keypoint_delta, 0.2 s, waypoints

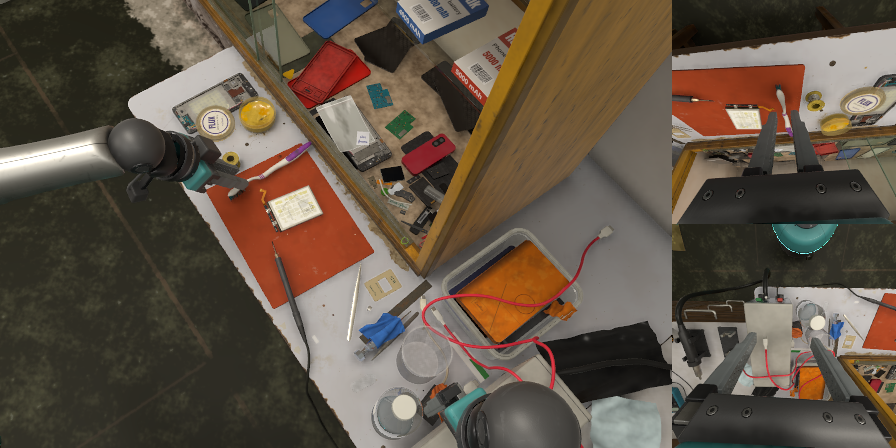R 147 655 29, 0 100 0, -51 0 86, 80. L -146 825 452, 42 86 28, -56 0 83, 19. Camera 878, 2 91 41, 100 -2 0

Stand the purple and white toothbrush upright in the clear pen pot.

R500500500 L500499500500501500499501500
